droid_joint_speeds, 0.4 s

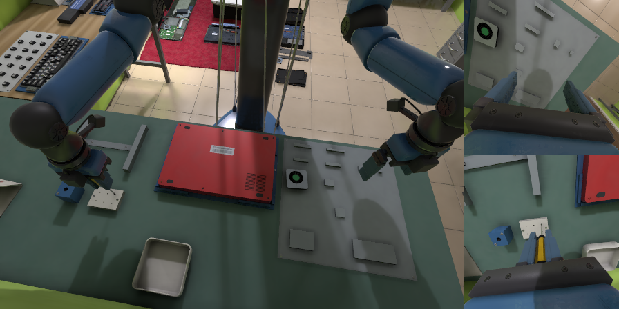R joints 11 30 60 0 -90 -14, 601 -320 91, -1 0 -100, -5 100 0, 18. L joints 17 11 97 0 -108 0, 480 339 135, 0 0 -100, -30 95 0, 94. Torso joints 787. Base. Camera 794 19 633, -51 -7 -86, -16 99 2

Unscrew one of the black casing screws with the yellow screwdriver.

[0.00, 0.00, 0.00, 0.00, -0.01, 0.00, 1.00, 0.00, 0.00, 0.00, 0.00, 0.00, 0.00, 0.00, 0.000, 0.000, 0.000, 0.000]
